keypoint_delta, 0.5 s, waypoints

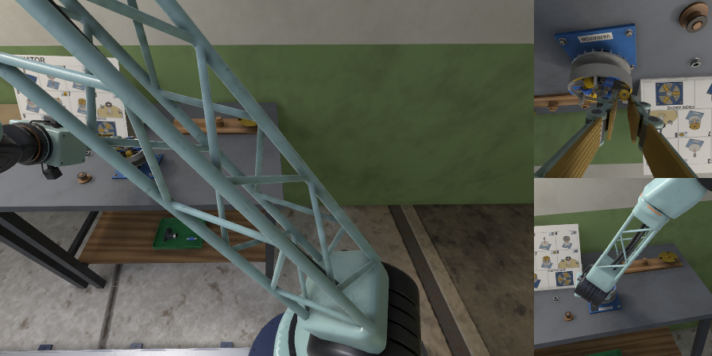R -493 481 604, 6 60 80, -97 -15 19, 19. Base. Camera 607, 0 74 68, 100 0 0

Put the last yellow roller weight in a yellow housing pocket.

R501508503494499501503500499 B500500500
